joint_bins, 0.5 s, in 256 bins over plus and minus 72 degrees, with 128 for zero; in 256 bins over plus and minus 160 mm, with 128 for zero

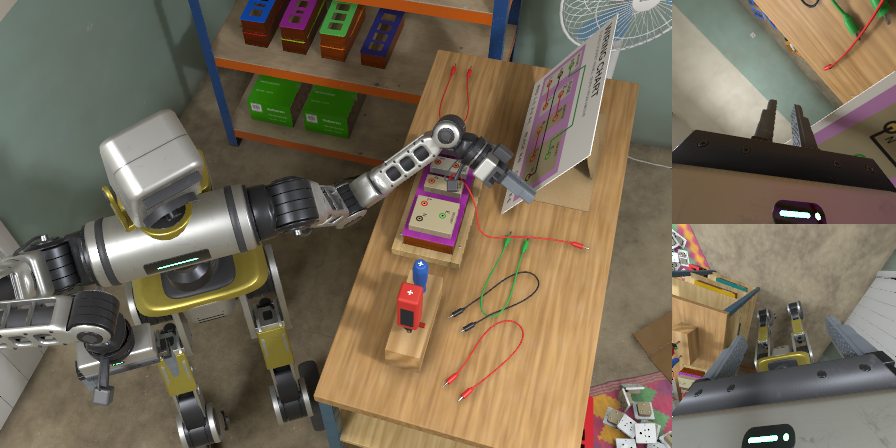R joints 135 31 -95 104 -48 98 -106, 330 -91 348, 0 0 -100, 0 -100 0, 110. L joints -29 21 106 105 72 -76 2, 64 705 165, 70 60 -39, -70 45 -56, 22. Torso joints 413. Base. Camera 930 169 1505, -56 9 -82, 25 96 -7

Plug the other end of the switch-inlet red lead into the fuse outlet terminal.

128 128 128 128 128 128 128 255 112 165 94 111 89 121 140 50 128 128 128 128
